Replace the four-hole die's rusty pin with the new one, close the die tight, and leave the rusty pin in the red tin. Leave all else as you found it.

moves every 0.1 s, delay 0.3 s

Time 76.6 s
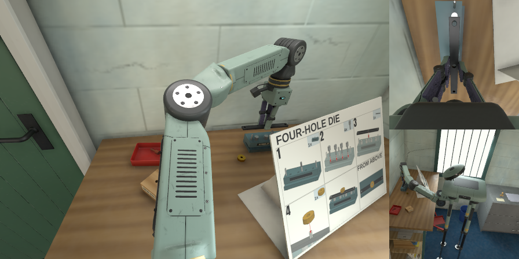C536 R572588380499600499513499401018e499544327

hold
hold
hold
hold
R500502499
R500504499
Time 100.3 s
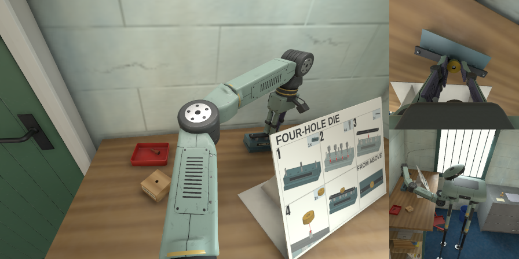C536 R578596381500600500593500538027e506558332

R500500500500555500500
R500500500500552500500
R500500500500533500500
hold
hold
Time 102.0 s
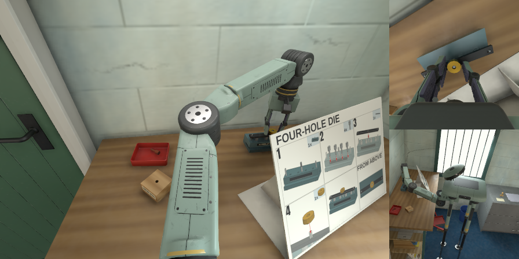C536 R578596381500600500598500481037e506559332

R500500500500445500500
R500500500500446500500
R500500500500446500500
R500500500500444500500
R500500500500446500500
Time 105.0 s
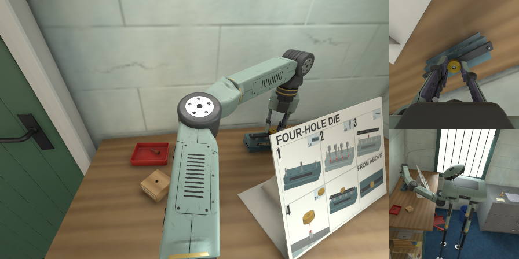C536 R578596381500600500411500546028e505553330

R500500500500556500500
R500500500500555500500
R500500500500554500500
R500500500500554500500
R500500500500555500500
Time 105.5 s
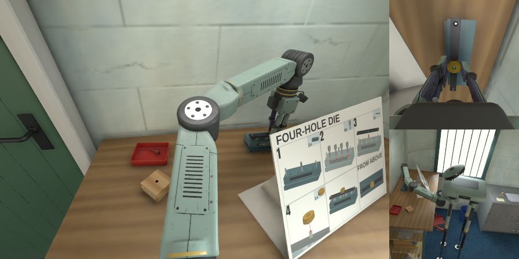C536 R578596381500600500494500600028e505555331

R500500500500556500500
R500500500500555500500
R500500500500555500500
R500500500500555500500
R500500500500554500500
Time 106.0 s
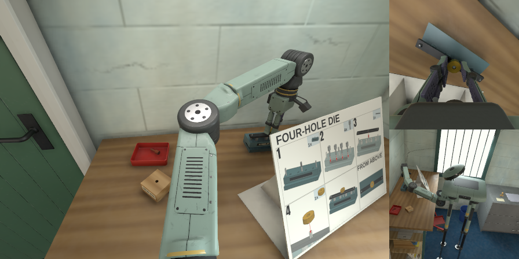C536 R578596381500600500583500556028e506558332

R500500500500555500500
R500500500500556500500
R500500500500551500500
R500500500500532500500
R500500500500512500500
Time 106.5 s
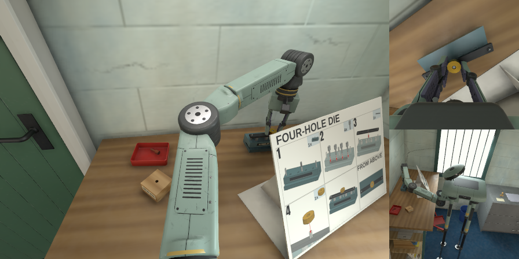C536 R578596381500600500590500457028e506559332

hold
hold
R500500500500497500510
R500500500500492500509
R500500500500476500500
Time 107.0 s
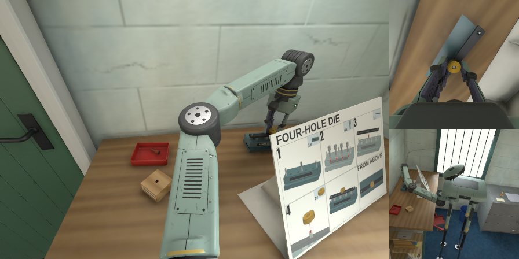C536 R578596381500600500567500426028e506560333

R500499500500460500500
R500500500500451500500
R500500500500447500500
R500500500500446500500
R500500500500445500500
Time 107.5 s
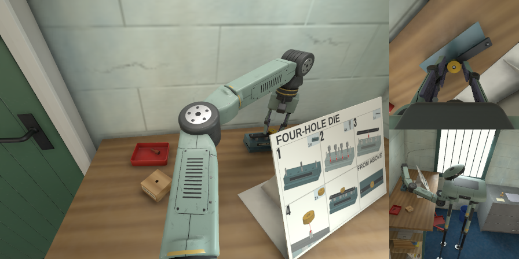C536 R578596381500600500592500462037e506559332

R500500500500445500500e499500500
R500500500500445500500
R500500500500445500500
R500500500500446500500
R500500500500446500500
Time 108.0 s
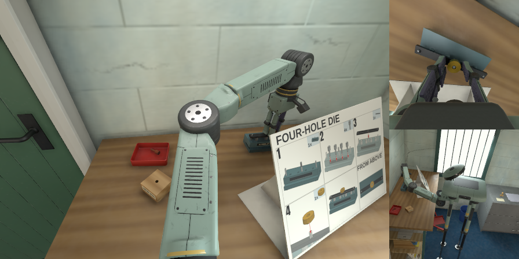C536 R578596381500600500580500560037e506558332

R500500500500446500500
R500500500500444500500
R500500500500444500500
R500500500500444500500
R500500500500445500500
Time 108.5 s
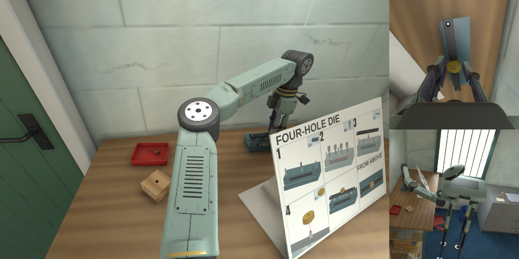C536 R578596381500600500490500600037e505556332

R500500500500445500500
R500500500500445500500
R500500500500444500500
R500499500500445500500
R500500500500445500500
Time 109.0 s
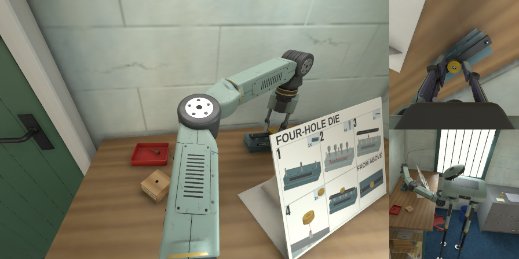C536 R578597381500600500409500542037e505554331

R500500500500446500500
R500500500500448500500
R500499500500454500463
R500500500500469500500
R500500500500489500500
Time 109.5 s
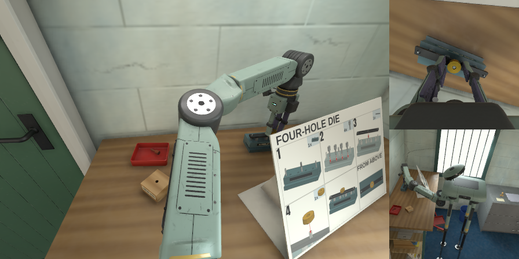C536 R578596381500600500418500443037e505550329

R500500500500515500500
R500500500500537500500
R500500500500549500500
R500500500500554500500
R500500500500554500500
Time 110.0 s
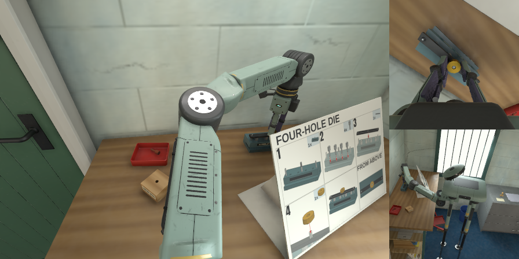C536 R578596381500600500430500428028e505549329

R500500500500555500500
R500500500500556500500
R500500500500554500500
R500500500500555500500
R500500500500555500500
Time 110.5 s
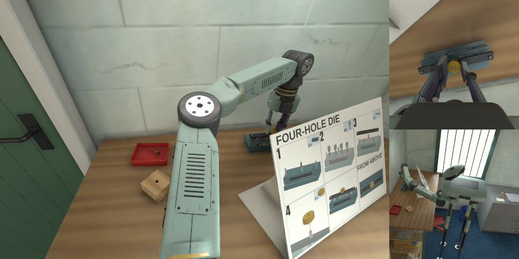C536 R578596381500600500402500522028e505552330

R500500500500556500500
R500500500500555500500
R500500500500554500500
R500500500500555500500
R500500500500556500500
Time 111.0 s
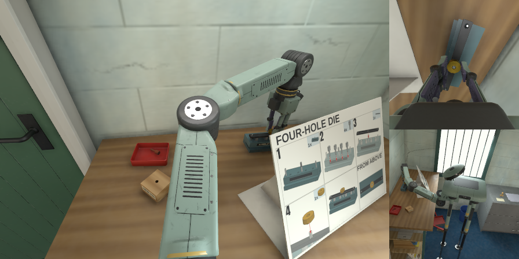C536 R578596381500600500469500595027e505555331

R500500500500555500500
R500500500500555500500
R500500500500555500500
R500500500500555500500
R500500500500555500500
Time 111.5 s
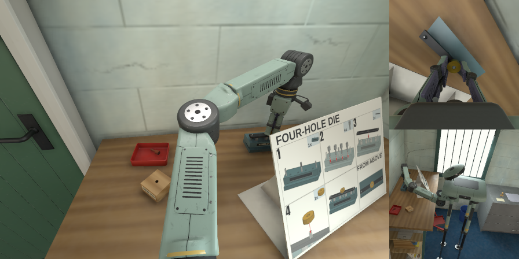C536 R578597381500600500566500575027e505557332

R500500500500552500500
R500500500500546500500
R500500500500527500500
R500500500500511500500
hold
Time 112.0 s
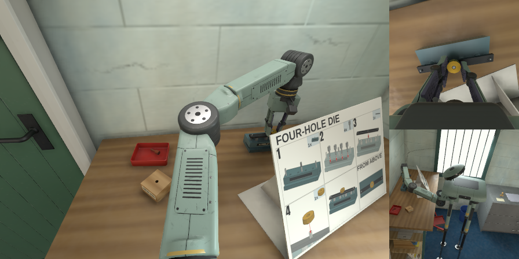C536 R578597381500600500599500486027e506559332

hold
R500500500500513500500
R500500500500525500500
R500500500500526500500
R500500500500522500500
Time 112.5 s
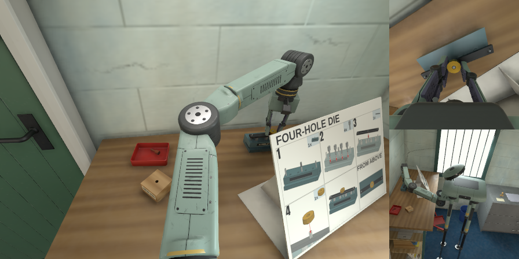C536 R578597381500600500595500468027e506559332

R500500500500516500500
R500499500500511500500
R500499500500507499500
hold
R500499500500503500500
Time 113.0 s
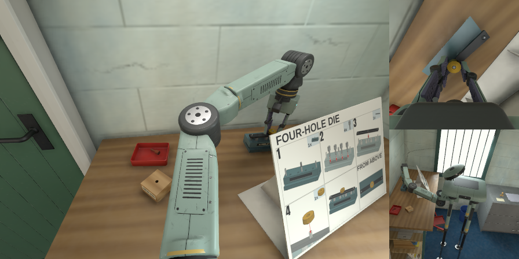C536 R578597381499600500577500436028e506560333

hold
hold
hold
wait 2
R500498500
hold
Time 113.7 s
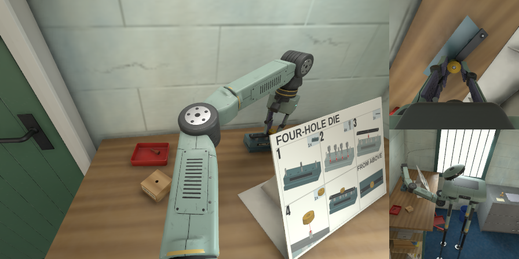C536 R578597381500600499574500433028e506560333

hold
R500498500501501500514
hold
hold
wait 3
R500498500500500500538
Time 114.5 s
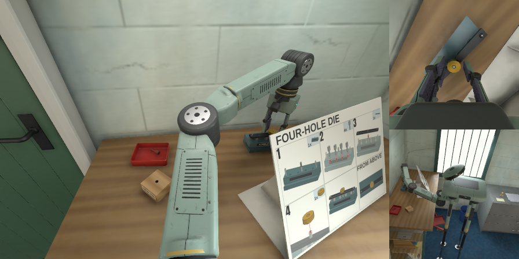C536 R578596381500600500573500432042e506560333

R500492500
R500482500
R500470499
R500463499
R500461500
R500468500
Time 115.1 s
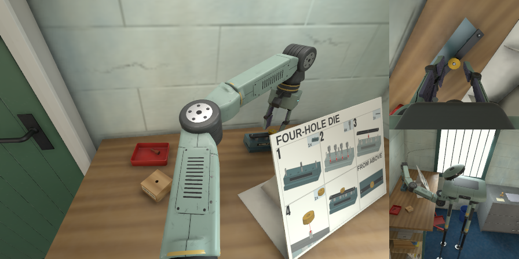C536 R578591381500600500573500432042e507558332

R500478500
R500488500
hold
hold
hold
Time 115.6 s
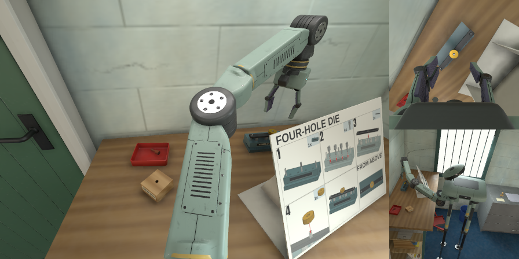C536 R578574381500600500573500432074e513549328

hold
hold
R500501501
hold
hold
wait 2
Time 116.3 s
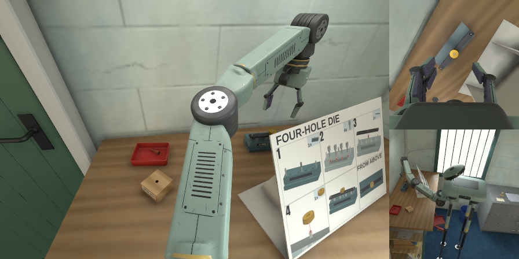C536 R578574381500600500573500432080e514548328

hold
hold
hold
hold
hold
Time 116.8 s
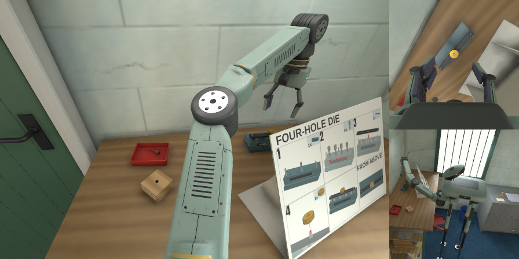C536 R578574381500600500573500432080e514548328

hold
hold
hold
hold
hold
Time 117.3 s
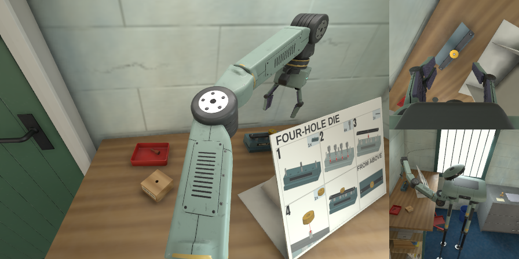C536 R578574381500600500573500432080e514548328

done
